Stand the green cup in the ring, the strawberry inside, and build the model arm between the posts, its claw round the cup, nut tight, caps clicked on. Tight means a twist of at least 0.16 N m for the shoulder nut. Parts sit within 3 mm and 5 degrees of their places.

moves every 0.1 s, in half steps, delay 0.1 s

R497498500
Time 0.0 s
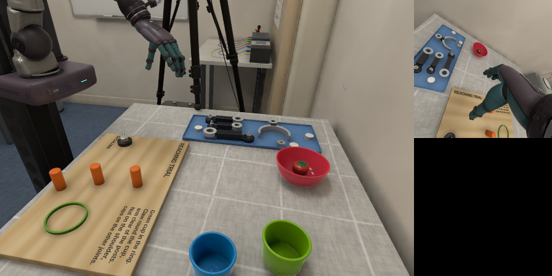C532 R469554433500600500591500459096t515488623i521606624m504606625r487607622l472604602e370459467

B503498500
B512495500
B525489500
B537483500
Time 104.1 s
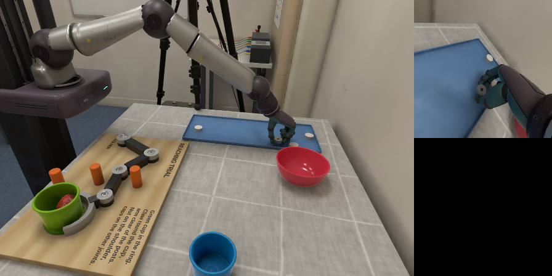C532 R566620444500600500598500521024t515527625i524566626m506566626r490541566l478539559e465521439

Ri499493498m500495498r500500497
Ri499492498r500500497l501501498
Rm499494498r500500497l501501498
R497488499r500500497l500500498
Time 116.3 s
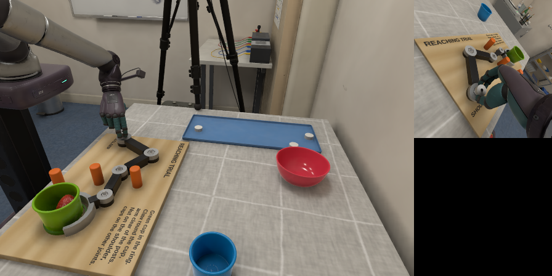C532 R429609434500600501522501402022t514527625i524564625m506563625r490543556l478542551e383510394

R501500497498556501500
hold
hold
R501500497
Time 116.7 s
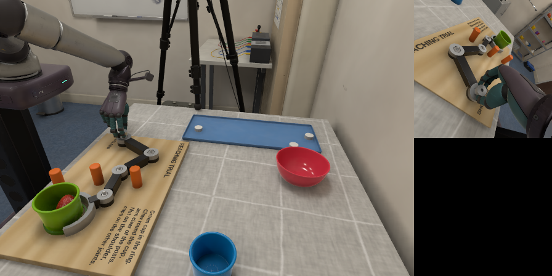C532 R429609434499600500492500400022t514527625i524564625m506564625r490543556l478542551e389514396

hold
Rt505519495i498492498m500496498
R497498499
hold
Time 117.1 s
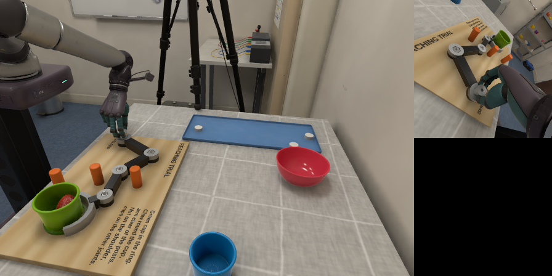C532 R429609434499600500492500400022t514527625i523564625m506564625r490543556l478542551e389514397

hold
Rt503520494
Rt502518495
R501500497t501508498i499496499m500498499
R503500496t500499500i500501500m500501500
Rt500497500i500503500m500503500
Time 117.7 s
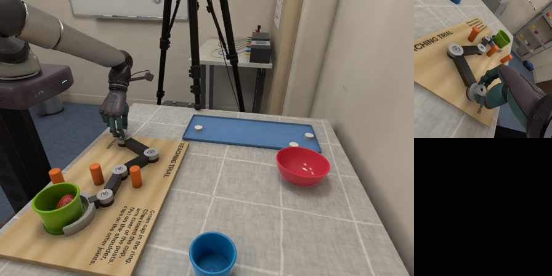C532 R429609434499600500491500400023t516526625i523565625m506564625r490543556l478542551e389514397

Rt500496500i500505500m500505500
R502500499t500489499i500512500m500512500r500498502l500499501
Rt500485499i500514500m500515500r500498506l500500503
Rt500490500r500500505l500499504
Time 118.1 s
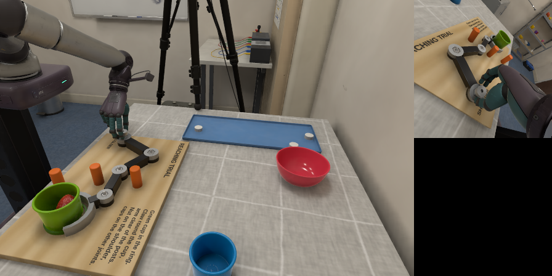C532 R429609434499600500492500400042t515517625i523575626m506573625r490541557l478541552e389514397

Rt500497500r500500503l501498506
Ri501501500r500500502
Rr500500502
Rr500500502l500500502
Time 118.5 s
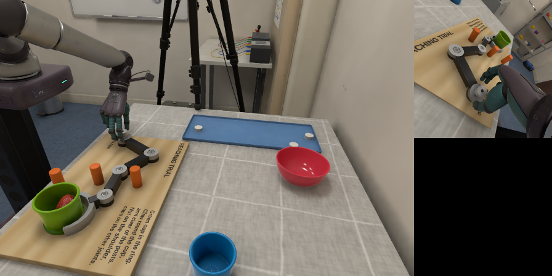C532 R429609434499600500492500400056t515511624i524582625m506582625r490541563l479539558e389514397

Rr500500502
Rr500500502
hold
R498496501r500499501
Rr500499501
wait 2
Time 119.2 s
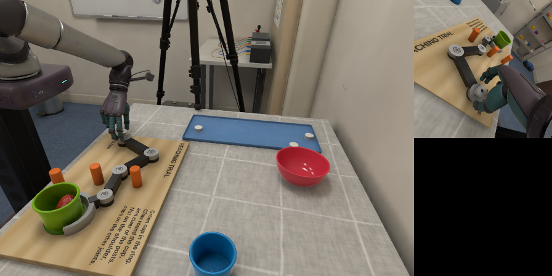C532 R429608434499600500492500400055t515511624i524581625m506582625r490540566l478539559e389514397

hold
Rt499499500i499502500m500498500
R499500498t499493501i497509501m499485493
Rt500485500i495517500m499471478
Rt500480499i494519499m500467463
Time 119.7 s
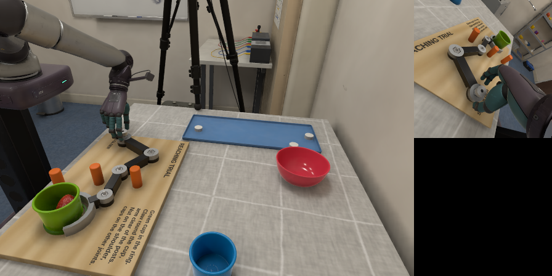C532 R429608434499600500492500400058t515507625i522588626m505571620r490540566l478539559e389514397

Rt500484498i494514497m501479463
hold
hold
R498498501m500500495
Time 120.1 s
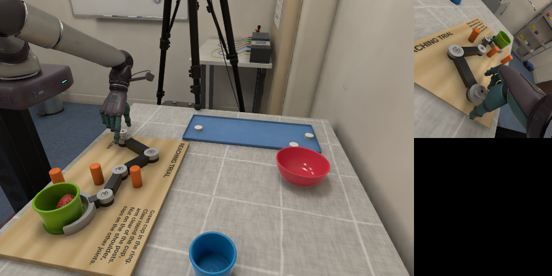C532 R429608434499600500492500400071t515488623i515605624m506543579r490540566l478539559e389514397

Rm500501496
hold
hold
R497498504t500502501i500496502
R496498505t500512501i500481502
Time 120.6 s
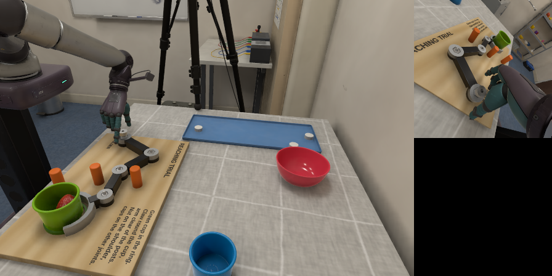C532 R429608434499600500492500400072t515488623i515606623m506544575r490540566l478539559e389514397

R497498506i500483501
Rt500512501i500488500
Ri500489500
Rt500506499i500487500
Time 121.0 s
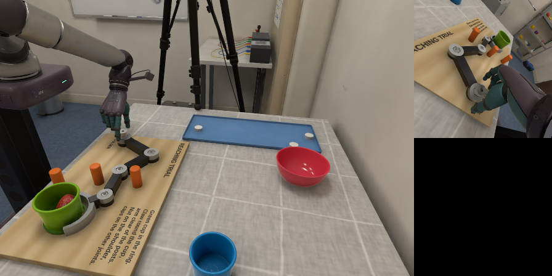C532 R429608435499600500492500400050t515501626i515587625m506544575r490540566l478539559e389514397

R497498499t500509500i500488500
Rt500510500i500495500
Rt500510500i500497500
Rt501509500
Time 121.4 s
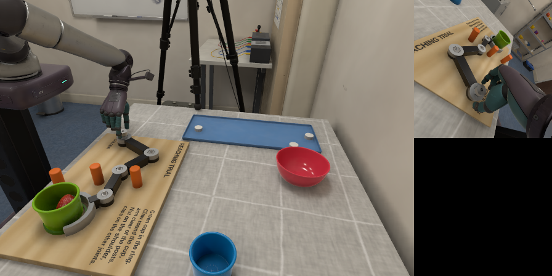C532 R429608435499600500492500400034t515510625i515574625m506544575r490540566l478539559e389514397

Rt500498500i500498500
Rt500503499i500493499m500500499r500500499l501500499
Rt500505500i500499500r499500500l501500500
Rt500507499i500496499
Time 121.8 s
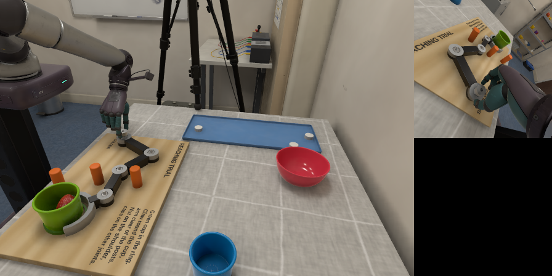C532 R429608435499600500492500400027t515515625i515571625m506544574r490540566l479539559e389514397

Rt500503500i500503500m500500501r500500501
hold
hold
hold
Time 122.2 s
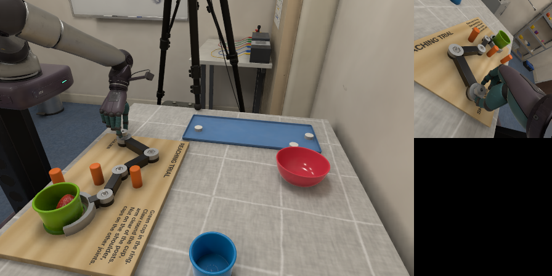C532 R429608434499600500492500400022t515521624i515571625m506544574r490540566l479539559e389514397

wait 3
Rt500505500i500496500
hold
Rt500505500
Rt500504500i500496500
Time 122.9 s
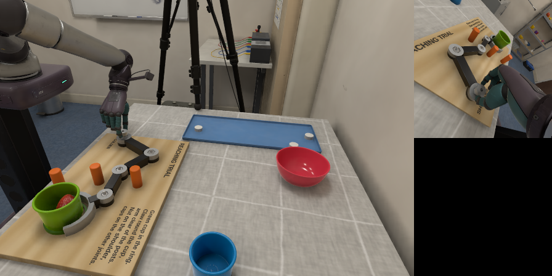C532 R429608435499600500492500400016t515525624i516569625m506544575r490540566l479539559e389514397

Rt500499500
Rt500501500i500501500
Rt500506499i500497499m500500499r500500499
Rt501512497i501492498m500500497r500500497l500500498
Rt501514496i501488497
Rm500500497r500500497l501500497
Ri501488497m500500497r500500497
